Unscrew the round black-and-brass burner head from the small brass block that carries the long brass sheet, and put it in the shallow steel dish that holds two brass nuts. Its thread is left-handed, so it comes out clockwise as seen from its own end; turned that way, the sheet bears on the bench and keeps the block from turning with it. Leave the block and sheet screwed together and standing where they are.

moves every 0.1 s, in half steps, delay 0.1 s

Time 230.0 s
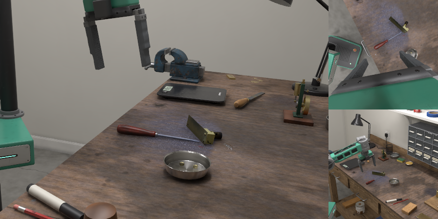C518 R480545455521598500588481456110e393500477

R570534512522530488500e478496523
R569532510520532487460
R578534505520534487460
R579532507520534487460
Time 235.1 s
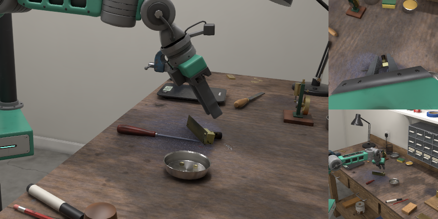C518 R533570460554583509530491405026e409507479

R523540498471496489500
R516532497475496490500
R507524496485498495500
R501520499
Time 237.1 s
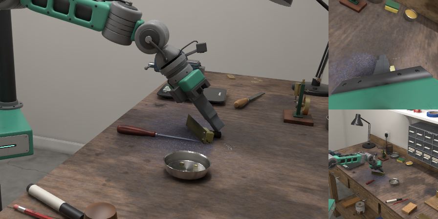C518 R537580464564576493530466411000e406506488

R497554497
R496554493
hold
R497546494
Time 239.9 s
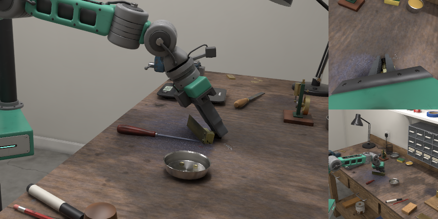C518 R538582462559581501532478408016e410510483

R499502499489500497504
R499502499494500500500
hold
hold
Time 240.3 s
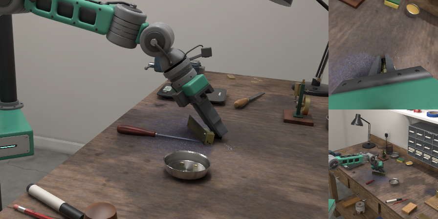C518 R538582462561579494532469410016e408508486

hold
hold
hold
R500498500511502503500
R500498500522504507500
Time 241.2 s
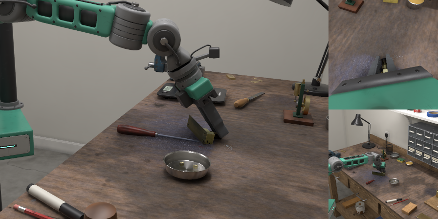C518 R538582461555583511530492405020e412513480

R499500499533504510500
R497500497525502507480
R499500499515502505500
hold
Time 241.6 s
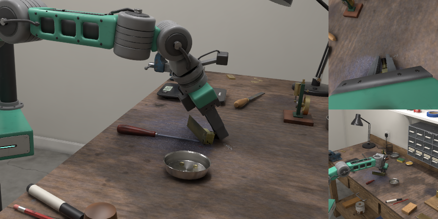C518 R538582461550582526526514405020e419523470

R503498503492498497500
R501498504475494490500
R498500504464494487500
R497500503460494488500
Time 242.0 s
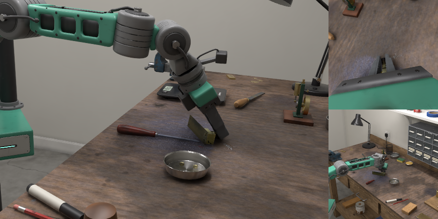C518 R539582461552583522528508404016e418521472

R497500500457494488500
R499500501458496489500
R497500500461496490500
R499500501465496488510
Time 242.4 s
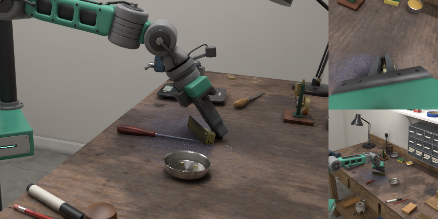C518 R538582462559581499532476408016e410511483

R497500500475496493504
hold
R499500499508502503500
R500500500526506508500
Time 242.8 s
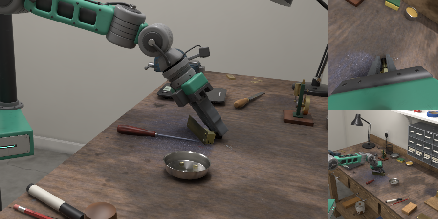C518 R538582462562578490532463413020e407508488

R500498497538506512500
R500500497540506512500
R500500497540506512500e534546445
R500500497540506512500
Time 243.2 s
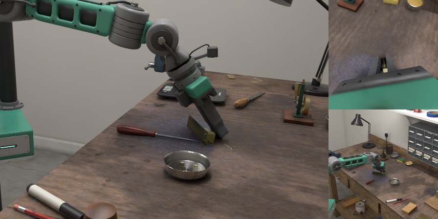C518 R538582461557582504530484406020e411512482

R500502497538504512500
R500500497536504510480
R499502499525502507500
hold
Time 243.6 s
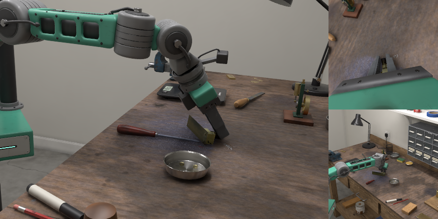C518 R539582461551582525526513404020e419524471

R498498504492498497500
R501498504474496492500e467432546
R498500504462494488500
R496500501458494487500
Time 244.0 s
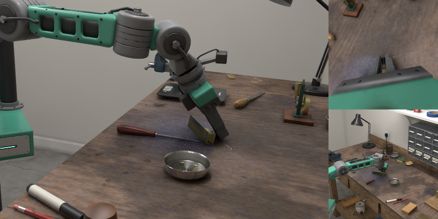C518 R539582461553583520528505404016e418522472

R497500500458494487500
R497500503458494489500
R499500501461496490500
R499500501464496490510
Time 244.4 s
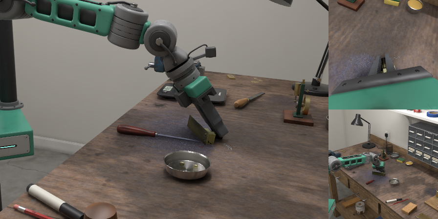C518 R538582462559581499532476408016e410511483

R499500501475498493504
hold
R499500499508502503500
R499500499526504508500
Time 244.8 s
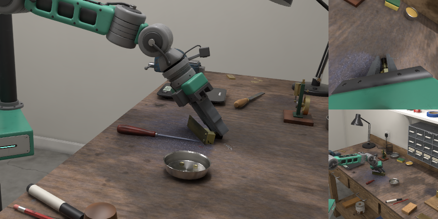C518 R538582462562577489532462413026e407508488

R500500497538506512500
R500498497540506512500
R500500497540506512500
R500500497540504512500
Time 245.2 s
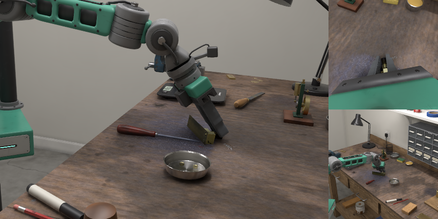C518 R538582462556582507530487405020e411512482

R500500497540504512500
R499500496536504510500
R497502497522502507500
hold
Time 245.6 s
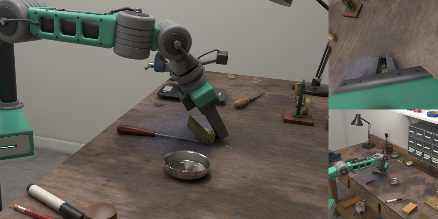C518 R538582461551582525526513404020e418523470

hold
hold
hold
R501500501503500500480
hold
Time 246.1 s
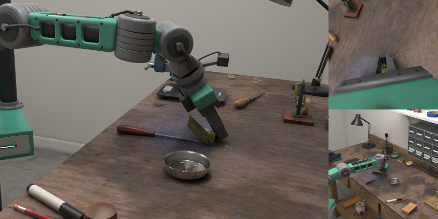C518 R538582461550582527526515405020e420526468

R503500500489498497500
R500498503474496492500
R498496504462496488500
R497498503460496488500
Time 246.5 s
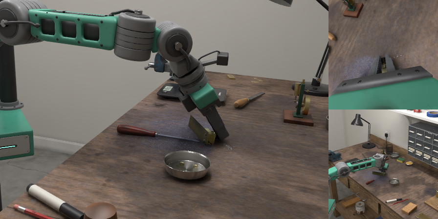C518 R539582461552582522528508404016e418522472

R497500500457494488500
R497500500457494488500
R496500501461496490500
R496500501467496490510
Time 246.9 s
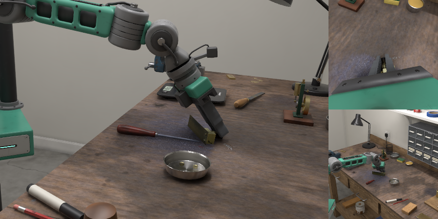C518 R539582462559581502532479408016e410512483

R497500500475498493504
R499500499489500497500
R500500500508502503500
R500502500526504508500
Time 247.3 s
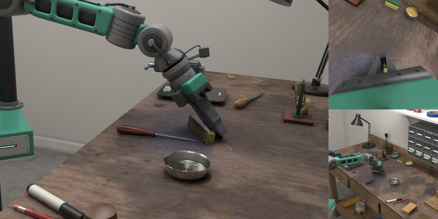C518 R538582462562577489532462413019e407510488

R500500497538506512500
R502498496540506512500
R500498497540506512500
R501500499540504512500
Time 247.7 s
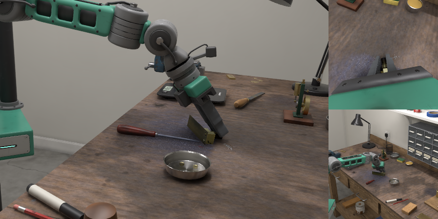C518 R538582461557582504530484406020e411513482

R501500499539504513500
R499502496535504512480
R497504497525502507500
R497500500
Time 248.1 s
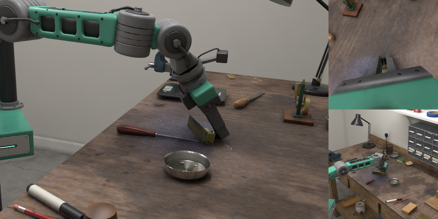C518 R539582461551583523527511404020e419524471

R500498503492498497500
R501498504474496492500e465436548
R498498504462494488500
R496500501458494487500
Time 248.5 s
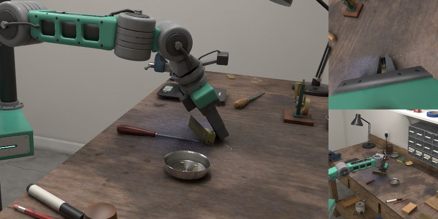C518 R539582461552582523528509404016e418522472

R497500500457496488500
R497500503457496488500
R499500501461496490500
R497500500464496490510
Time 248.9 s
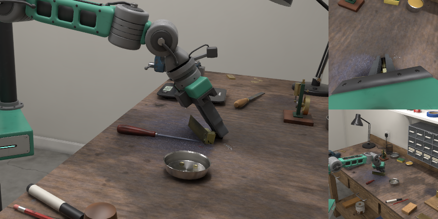C518 R539582462558581502531479407016e410512483

R497500500475498493504
hold
R499500499511502503500
R500502497526504508500
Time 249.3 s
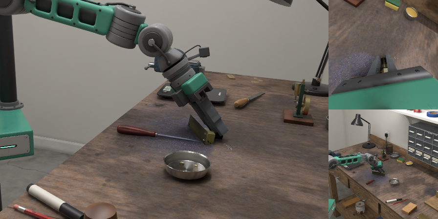C518 R538582462563577489532462413023e407509488

R502500496536506510500
R501498499539506513500
R500498497542506513500
R500500497540504512500
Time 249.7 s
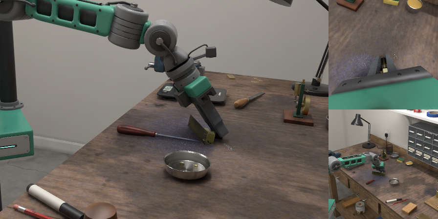C518 R538582462557582504530484406020e411513482

R500500497539504510500
R499500499533504510480
R497502497524502508500
hold
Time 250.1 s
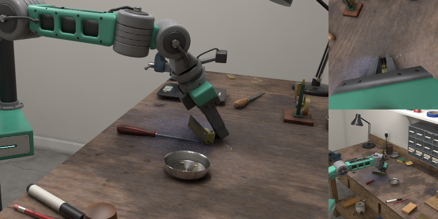C518 R539582461551583523527511404020e418523471

R501498501493498495500
R501500504475496490500e467436546
R498500507462494488500
R497500503458494489500
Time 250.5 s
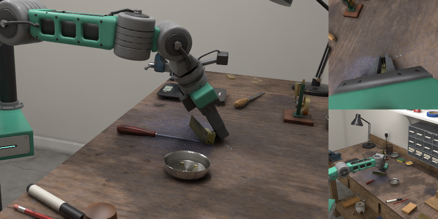C518 R539582461552582522528508404016e418522472

R497500500458494487500
R497500500458496487500
R496500501461496490500
R497502503465496491510
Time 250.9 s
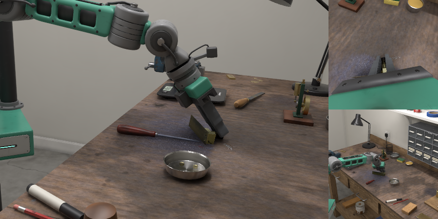C518 R538582461559581502531479407016e410511483

R499500501475496493504
hold
R500500497510502505500
R500500497526504508500
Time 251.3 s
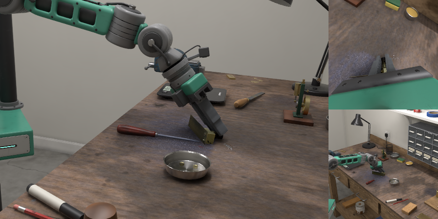C518 R538582462563577489532462413016e407508488

R502500496536506510500
R501500499540506512500
R501498499542506513500
R500500497540506512500
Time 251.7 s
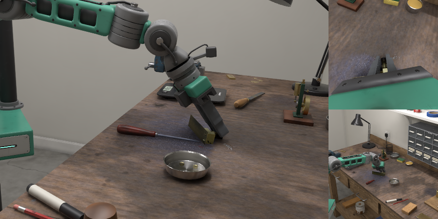C518 R539582462557582505530484406020e411512482

R500500497538504512500
R499500499533504510500
R497502497522502507500
hold
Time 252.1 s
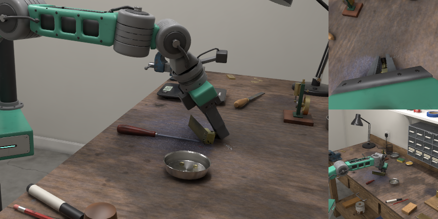C518 R539582461551583523527510404020e419523471

R499500501
hold
hold
R500500500503500500480
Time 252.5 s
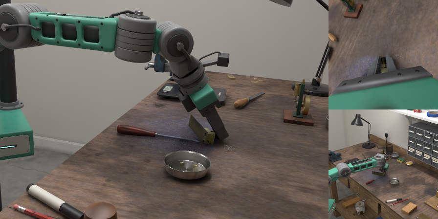C518 R538582461550582527526515405020e420526468

hold
R501498501489498497500
R501498504474496492500e466434549
R498498504462494488500
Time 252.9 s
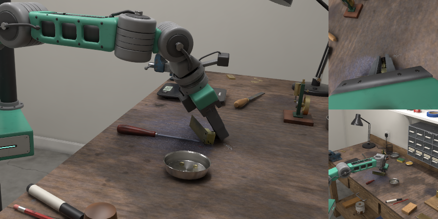C518 R539582461551582524528511405016e420525469

R496500501460494488500
R497502500457496488500
R497500503457496488500
R496500501460496488500
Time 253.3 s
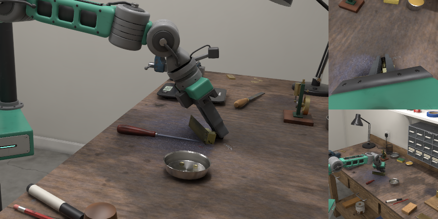C518 R539582462558581504531483407016e412512480

R497500500465496491510
R497500500476498495504
hold
R499500499510502502500
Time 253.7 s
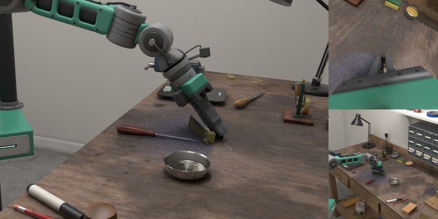C518 R538582462562578489532462413016e407508488

R501498499526504508500
R502500496538506512500
R501500499540506512500
R499500499540504512500
